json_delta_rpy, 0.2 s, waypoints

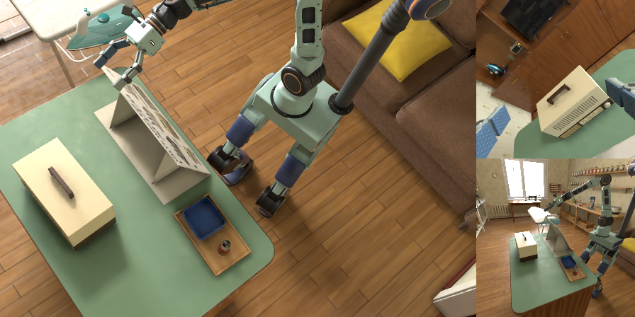R 508 -362 385, 91 -8 -41, -28 -84 -47, 138. Camera 986 271 1511, -43 -17 -89, -63 76 16

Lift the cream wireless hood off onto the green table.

{"arm": {"position": {"x": 24.0, "y": 0.1, "z": -13.1}, "rotation": {"roll": -0.7, "pitch": 2.1, "yaw": 1.4}}}
